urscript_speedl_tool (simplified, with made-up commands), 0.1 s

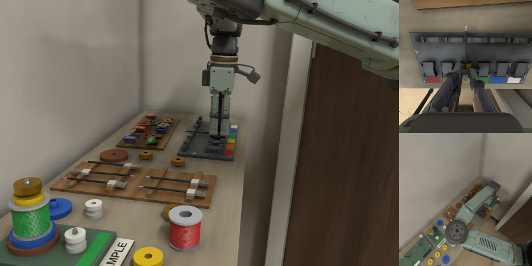R 59 235 787, 0 100 0, 15 0 99, 15. Base. Camera 276, 1 30 95, 100 -4 0

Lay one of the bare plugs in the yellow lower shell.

speedl(in_tool([0.000, 0.000, 0.000, 0.00, 0.00, 0.00]), a=5)
rq_move(193)
set_base([0.000, 0.000, 0.00])
